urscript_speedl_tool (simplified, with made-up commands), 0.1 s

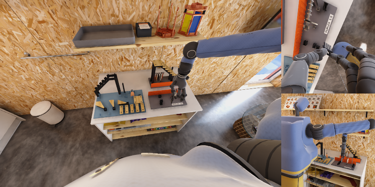R 273 638 491, -2 100 -9, 41 -8 -91, 32, tips 0 -13 174, 15 66 178, -15 16 176. Head -9 52. Camera 840, 0 79 62, 100 0 0

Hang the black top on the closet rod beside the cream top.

speedl(in_tool([0.223, -0.008, 0.012, -0.03, 0.04, -0.57]), a=5)
rq_move(226)
set_thumb([0.000, 0.000, 0.000])
set_index([0.000, 0.000, 0.000])
set_middle([0.000, 0.000, 0.000])
set_head([0.00, 0.00])
